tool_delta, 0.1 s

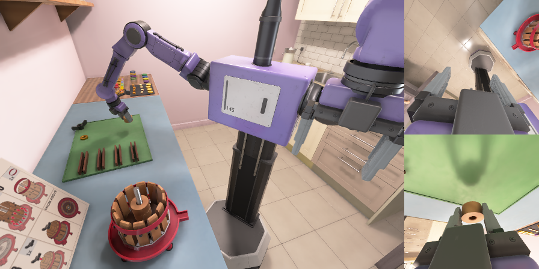R -431 522 933, 18 93 33, -86 -1 50, 48. L 223 201 235, 0 100 0, -81 0 58, 94. Base. Camera 1468, 1 56 83, 100 -2 0

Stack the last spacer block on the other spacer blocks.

R532444466504500506490 L500499500500500500500 B500500500
